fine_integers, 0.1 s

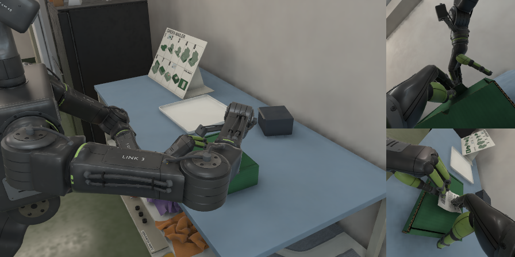R 551 -73 849, 12 -7 -99, 25 97 -4, 96, tips 15 -12 123, 21 106 124, 4 104 124, -13 107 121, -28 104 102. L 497 -24 863, 91 2 -41, -41 0 -91, 0, tips 14 -41 124, 20 -53 125, 4 -52 126, -13 -48 121, -27 -50 110. Base. Camera 104 -822 1437, 35 81 -48, 91 -41 -3
55099,-7347,84893,3753,29913,-786,9600,1475,-1235,12294,2058,10640,12393,438,10434,12382,-1251,10671,12125,-2781,10433,10222,49749,-2392,86279,-15246,15026,-9653,0,1371,-4066,12445,2042,-5282,12492,374,-5226,12555,-1270,-4771,12124,-2742,-5025,10950,0,0,0

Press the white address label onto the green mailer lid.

54851,-7643,83304,3713,30119,-1566,9562,1479,-1236,12319,2112,10622,12424,423,10835,12590,-1247,10672,12122,-2778,10436,10229,49755,-2426,86282,-15248,15041,-9661,0,1471,-4666,12245,2019,-4834,12323,374,-5026,12455,-1266,-4751,12114,-2742,-4925,10950,-9,9,4
